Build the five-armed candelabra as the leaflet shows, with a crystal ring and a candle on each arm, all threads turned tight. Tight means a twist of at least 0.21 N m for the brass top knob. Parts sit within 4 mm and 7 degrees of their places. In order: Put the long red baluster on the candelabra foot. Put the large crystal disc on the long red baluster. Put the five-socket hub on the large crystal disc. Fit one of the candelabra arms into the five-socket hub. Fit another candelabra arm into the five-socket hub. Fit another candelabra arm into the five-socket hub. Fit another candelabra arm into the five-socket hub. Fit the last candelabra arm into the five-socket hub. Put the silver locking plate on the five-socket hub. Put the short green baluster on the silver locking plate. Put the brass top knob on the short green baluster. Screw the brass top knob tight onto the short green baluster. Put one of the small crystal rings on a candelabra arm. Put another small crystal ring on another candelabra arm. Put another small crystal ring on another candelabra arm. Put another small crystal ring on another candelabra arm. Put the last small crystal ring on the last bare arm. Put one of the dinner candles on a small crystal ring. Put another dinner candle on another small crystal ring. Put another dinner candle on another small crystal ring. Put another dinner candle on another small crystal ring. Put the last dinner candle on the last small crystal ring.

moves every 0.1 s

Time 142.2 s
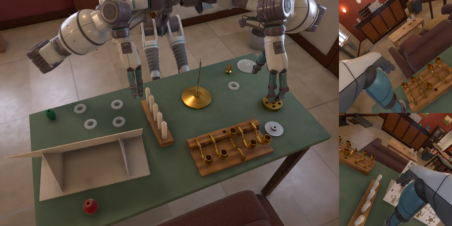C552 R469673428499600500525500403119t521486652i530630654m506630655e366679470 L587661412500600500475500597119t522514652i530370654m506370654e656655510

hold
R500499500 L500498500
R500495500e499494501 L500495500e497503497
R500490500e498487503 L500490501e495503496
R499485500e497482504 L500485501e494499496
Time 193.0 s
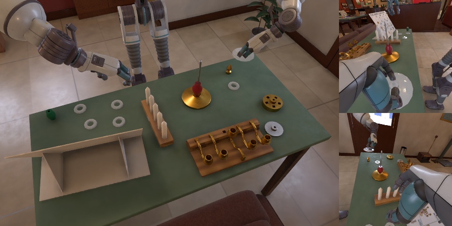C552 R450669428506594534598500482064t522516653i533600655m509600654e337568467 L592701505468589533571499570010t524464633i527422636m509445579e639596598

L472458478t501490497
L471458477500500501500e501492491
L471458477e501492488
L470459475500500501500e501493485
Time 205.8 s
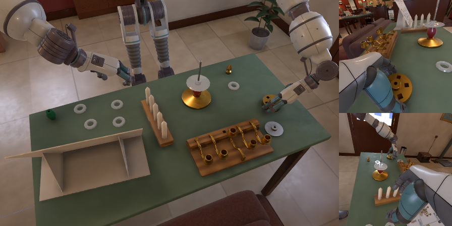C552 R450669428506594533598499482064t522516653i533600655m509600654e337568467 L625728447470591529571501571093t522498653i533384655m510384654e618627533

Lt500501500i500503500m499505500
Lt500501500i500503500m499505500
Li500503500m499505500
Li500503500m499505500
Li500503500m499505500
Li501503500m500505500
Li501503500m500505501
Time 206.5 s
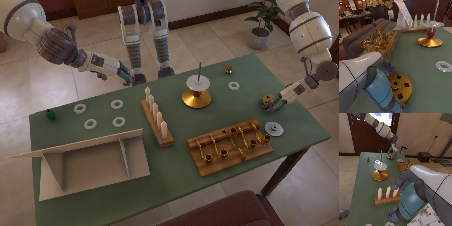C552 R450669428506594533598499482064t522516653i533600655m509600654e337568467 L625728447470591529571500570088t522499653i534390655m510389654e618627533

Li500499500m500505501
Lm499505500
Lm499505500
Lt500493501i500503500m499503500
Lt500479500i500509500m499509499
Lt501467499i499515500m499515498
Lt501466498i499516500m499517498
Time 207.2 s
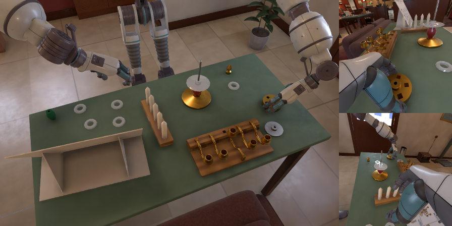C552 R450669428506594533598499482064t522516653i533600655m509600654e337568467 L625728447470591529571500571083t521495654i534391655m509391654e618627533

L500500500t502466497i499517499m499519497
L500492500
L498482500
L492470500
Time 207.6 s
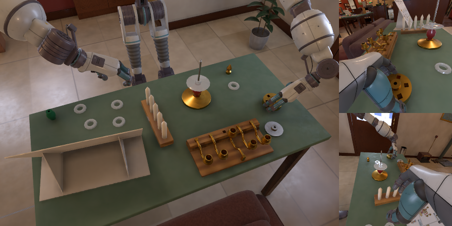C552 R450669428506594533598500482064t522516653i533600655m509600654e337568467 L625724447471591530571500570083t521495653i534392655m509392654e621625535

L484461502
L474459504e521472524
L467459504e519472524
L464460504e516475522
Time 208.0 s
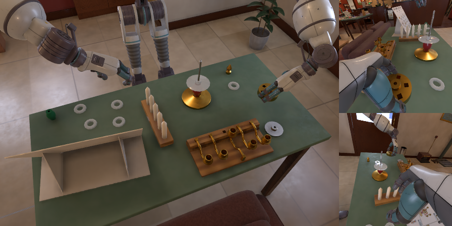C552 R450669428507594533598499482064t522516653i533600655m509600654e337568467 L613707449472591530571499570083t521495653i534392655m509392654e629614545

L464460504500500501500e514478521
L464459504e511479518
L464459504e509481515
L464458504e507482513
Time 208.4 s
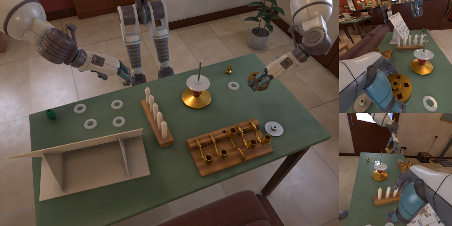C552 R450669428507594533598499482064t522516653i533600655m509600654e337568467 L598691450472591530571499570083t521495653i534392655m509392654e634604553

L463461505e506484511
L461463505e505484509
L459465504e504486506
L457468505e503488504
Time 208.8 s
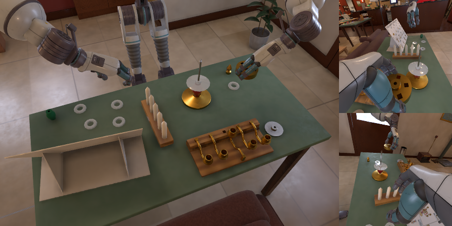C552 R450669428506594534598500482064t522516653i533600655m509600654e337568467 L582677452472591530571499570083t521495653i534392655m509392654e636598558

L456469505e502489502
L454472506e501490499
L453475506e500491496
L451479506e499492493
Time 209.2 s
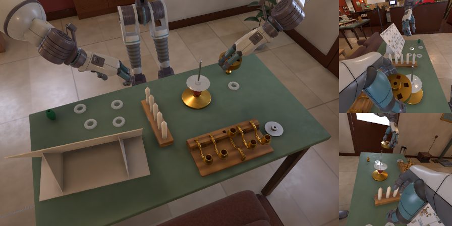C552 R450669428506594534598500482064t522516653i533600655m509600654e337568467 L562666454472591530571499570083t521495653i534392655m509392654e636593557

L451480505e498492490
L451482506e497493488
L453484506e496494487
L459490505e496496487
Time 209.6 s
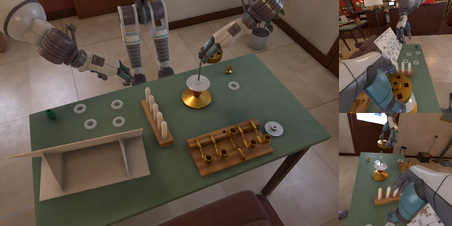C552 R450669428506594533598499483064t522516653i533600655m509600654e337568467 L542660456472591530571499570083t521495653i534392655m509392654e635590552

L468499504e496499488
L481508503500500501500e497503492
L493510500e498504496
L500507500e500504500
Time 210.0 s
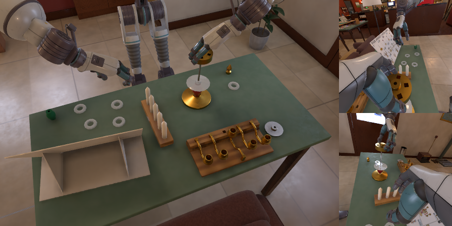C552 R450669428506594534598499482064t522516653i533600655m509600654e337568467 L535663457471591530571499570083t521495653i534392655m509392654e634591548

Le500502500
hold
Lt504466497i498517499
L500500501
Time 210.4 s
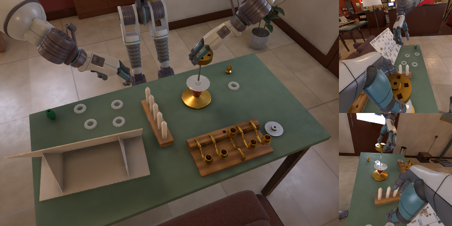C552 R450669428506594533598500482064t522516653i533600655m509600654e337568467 L535663457471591530571500570083t521495653i533392655m509392654e634591549

L500504502499500500500
L500507503
L500508503
L500509501
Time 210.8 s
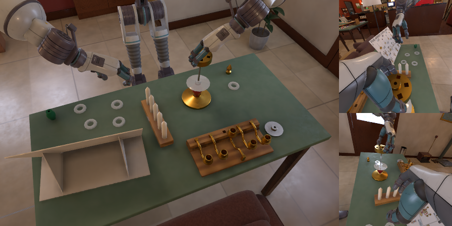C552 R450669428506594533598500482064t522516653i533600655m509600654e337568467 L535667458471591529571500570083t522495653i533392655m508392654e634593549

L500513500t502466497
L500519500e498506497
L500526500e498509496
L501531500e497512495
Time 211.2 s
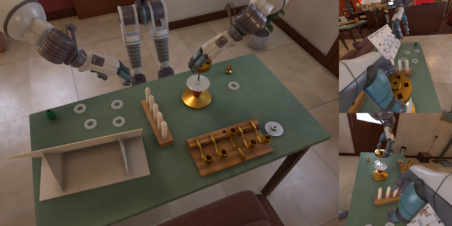C552 R450669428506594533598499482064t522516653i533600655m509600654e337568467 L535676458471591529571500570083t522495653i533392655m508392654e633596548

L500536500m501517497e496515495
L500534500e496515495
L500530500
L500527501
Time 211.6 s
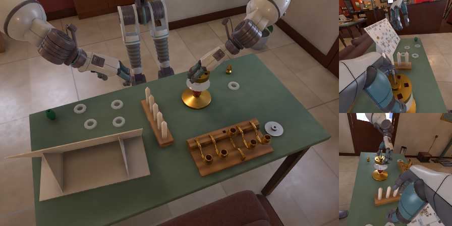C552 R450670428506594534598500482064t522516653i533600655m509600654e337568467 L535691458471591530571500570083t521495653i533392655m509392654e632603546

L500518500
L500512500
hold
L501500500
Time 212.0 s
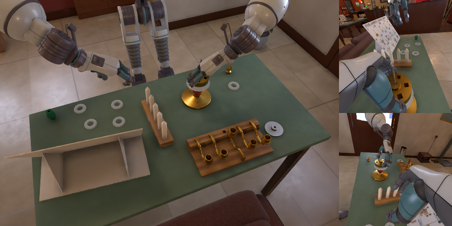C552 R450669428506594533598500482064t522516653i533600655m509600654e337568467 L535696458471591529571500570083t521495653i533392655m509392654e631606545

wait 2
L500500500t501474499i499512500m500513499
Lt500491500i500504500m500504500
Lt500501500i500499500m500499500
hold
Li500499500
Lt500500501m500499500
Lt500502500i500497500m500497500
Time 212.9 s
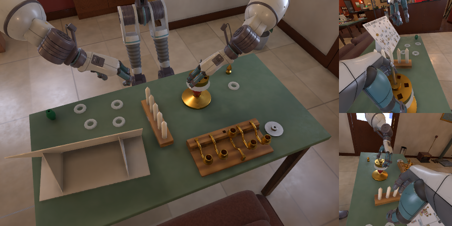C552 R450669428506594534598500482064t522516653i533600655m509600654e337568467 L535696458471591529571500570088t521498654i534390655m509389654e631606545

Lt500506500i500492500m500491500
Lt500508500i500490500m500489500
Lt500505500m500493500
hold
Lt500499500
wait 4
L500498500
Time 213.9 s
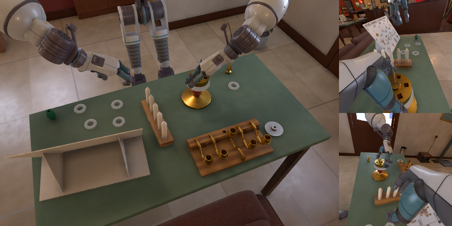C552 R450669428506594534598500482064t522516653i533600655m509600654e337568467 L535696458471591529571500570105t521505654i534379655m509379654e631606545

L502490498
L504481495e502488500
L506470493
L507464492
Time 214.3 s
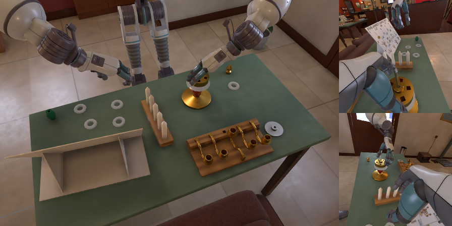C552 R450669428506594533598499482064t522516653i533600655m509600654e337568467 L537688456471591529571501570105t521505654i534379655m509379654e632602546

L508463492
L507465492
L506473494e502486500
L504481496
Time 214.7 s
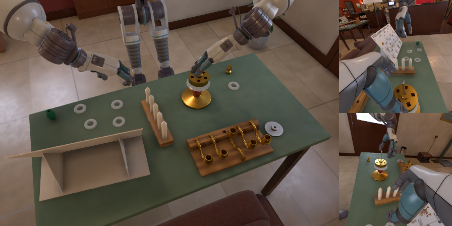C552 R450669428506594534598499482064t522516653i533600655m509600654e337568467 L540675453471591529571500570105t521505654i534379655m509379654e633596547

L502490497
hold
hold
hold
